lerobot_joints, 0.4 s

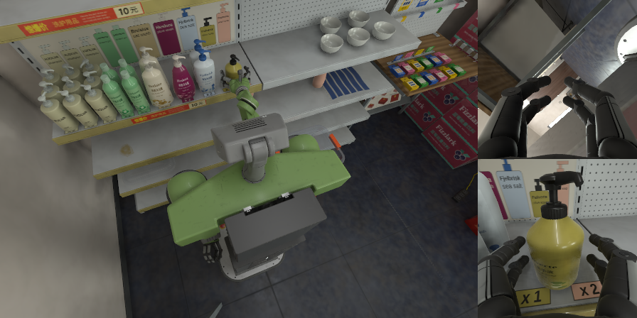R joints -13 -4 62 96 8 -91 126, 633 -153 1092, 98 -11 -17, -11 -99 -1, 100, tips 18 -58 147, 18 58 147, -18 58 147, -18 -58 147. L joints 1 -18 7 46 108 151 -112, -67 235 452, -97 14 -19, 4 -71 -71, 20, tips 18 18 146, 18 -18 147, -18 -18 147, -18 18 147. Torso joints 515. Base. Camera -208 134 1863, 44 -16 -88, -35 -94 0
{"right_j1.pos": -12.9, "right_j2.pos": -3.7, "right_j3.pos": 62.1, "right_j4.pos": 96.3, "right_j5.pos": 7.5, "right_j6.pos": -90.7, "right_j7.pos": 125.5, "right_grip.pos": 79, "right_thumb_x.pos": 18.0, "right_thumb_y.pos": -58.0, "right_thumb_z.pos": 146.7, "right_index_x.pos": 18.4, "right_index_y.pos": 58.2, "right_index_z.pos": 147.0, "right_middle_x.pos": -18.4, "right_middle_y.pos": 58.3, "right_middle_z.pos": 146.7, "right_ring_x.pos": -18.4, "right_ring_y.pos": -58.2, "right_ring_z.pos": 147.1, "left_j1.pos": 1.1, "left_j2.pos": -18.4, "left_j3.pos": 7.3, "left_j4.pos": 46.2, "left_j5.pos": 107.8, "left_j6.pos": 150.6, "left_j7.pos": -112.1, "left_grip.pos": 16, "left_thumb_x.pos": 18.4, "left_thumb_y.pos": 17.7, "left_thumb_z.pos": 146.3, "left_index_x.pos": 18.4, "left_index_y.pos": -17.9, "left_index_z.pos": 146.7, "left_middle_x.pos": -18.4, "left_middle_y.pos": -17.9, "left_middle_z.pos": 146.5, "left_ring_x.pos": -18.4, "left_ring_y.pos": 17.7, "left_ring_z.pos": 146.5, "t1.pos": 515.5, "forward.pos": 0.0, "left.pos": 0.0, "turn_left.pos": 0.0}

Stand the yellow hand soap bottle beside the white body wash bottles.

{"right_j1.pos": -12.8, "right_j2.pos": -3.7, "right_j3.pos": 62.2, "right_j4.pos": 96.3, "right_j5.pos": 7.7, "right_j6.pos": -90.8, "right_j7.pos": 125.5, "right_grip.pos": 72, "right_thumb_x.pos": 18.0, "right_thumb_y.pos": -52.0, "right_thumb_z.pos": 146.7, "right_index_x.pos": 18.4, "right_index_y.pos": 54.2, "right_index_z.pos": 147.0, "right_middle_x.pos": -18.4, "right_middle_y.pos": 53.3, "right_middle_z.pos": 146.8, "right_ring_x.pos": -18.4, "right_ring_y.pos": -55.2, "right_ring_z.pos": 147.1, "left_j1.pos": 1.1, "left_j2.pos": -18.4, "left_j3.pos": 7.3, "left_j4.pos": 46.2, "left_j5.pos": 107.8, "left_j6.pos": 150.6, "left_j7.pos": -112.1, "left_grip.pos": 15, "left_thumb_x.pos": 18.4, "left_thumb_y.pos": 17.6, "left_thumb_z.pos": 146.3, "left_index_x.pos": 18.4, "left_index_y.pos": -17.4, "left_index_z.pos": 146.2, "left_middle_x.pos": -18.4, "left_middle_y.pos": -18.3, "left_middle_z.pos": 146.6, "left_ring_x.pos": -18.4, "left_ring_y.pos": 17.6, "left_ring_z.pos": 146.2, "t1.pos": 515.5, "forward.pos": -0.1, "left.pos": 0.0, "turn_left.pos": 0.0}
